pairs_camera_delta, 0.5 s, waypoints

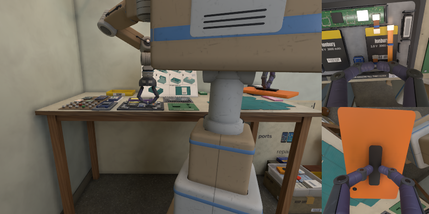R 488 -97 753, -1 97 25, -80 15 -58, 10, tips 0 -13 144, 0 14 145. L -71 -16 889, -1 97 25, 100 2 -2, 3, tips 0 10 130, 0 -10 131. Base. Camera 1029, 1 -97 -25

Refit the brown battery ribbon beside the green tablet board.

R: position x=+0 y=+0 z=+0 grip=-10 thumb thumb_x=+0 thumb_y=+36 thumb_z=-25 index index_x=+0 index_y=-49 index_z=-42 | L: position x=-12 y=-22 z=+5 grip=-3 thumb thumb_x=+0 thumb_y=-7 thumb_z=-5 index index_x=+0 index_y=+10 index_z=-7 | base forward=+0 left=+0 turn_left=+0.0
